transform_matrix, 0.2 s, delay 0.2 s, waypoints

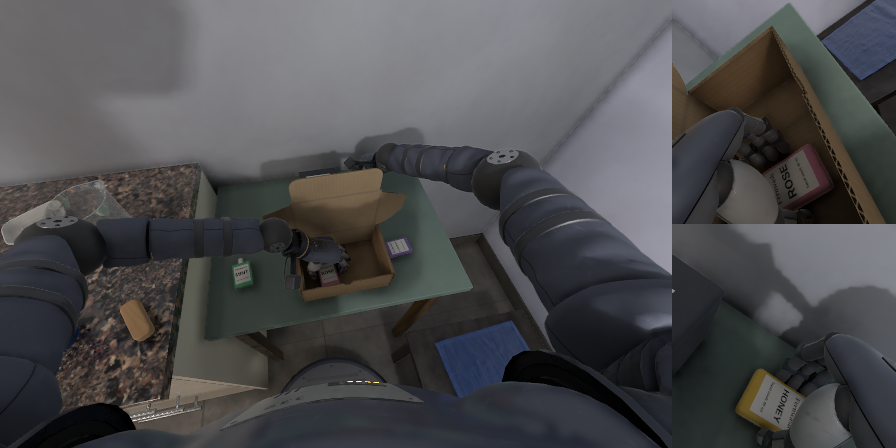R 724 -169 16, 0 5 -100, 100 7 0, 47, tips 15 14 125, 21 76 126, 4 76 126, -12 75 122, -28 75 109. L 403 -18 20, -5 -1 -100, -15 99 0, 60, tips 15 -9 125, 21 -83 126, 4 -83 126, -12 -83 122, -28 -84 109. Base. Head -6 56. Camera 121 -8 669, 56 -6 -83, -11 -99 0
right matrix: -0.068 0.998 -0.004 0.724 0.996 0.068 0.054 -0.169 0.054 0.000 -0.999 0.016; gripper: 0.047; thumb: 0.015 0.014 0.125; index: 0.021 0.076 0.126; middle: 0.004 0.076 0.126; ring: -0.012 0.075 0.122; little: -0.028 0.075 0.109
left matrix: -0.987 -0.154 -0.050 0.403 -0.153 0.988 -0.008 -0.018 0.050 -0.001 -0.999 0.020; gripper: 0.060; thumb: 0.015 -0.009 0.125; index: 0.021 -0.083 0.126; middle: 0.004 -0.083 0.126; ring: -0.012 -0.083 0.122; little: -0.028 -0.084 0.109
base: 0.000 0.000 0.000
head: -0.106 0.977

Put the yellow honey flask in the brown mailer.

right matrix: -0.076 0.997 -0.004 0.724 0.996 0.076 0.054 -0.169 0.054 0.000 -0.999 0.021; gripper: 0.031; thumb: 0.016 0.028 0.122; index: 0.021 0.070 0.125; middle: 0.004 0.072 0.124; ring: -0.012 0.073 0.122; little: -0.028 0.072 0.109
left matrix: -0.985 -0.161 -0.054 0.403 -0.161 0.987 -0.009 -0.017 0.055 0.000 -0.999 0.023; gripper: 0.059; thumb: 0.015 -0.010 0.124; index: 0.021 -0.084 0.126; middle: 0.004 -0.084 0.126; ring: -0.012 -0.084 0.122; little: -0.027 -0.086 0.109
head: -0.109 0.977
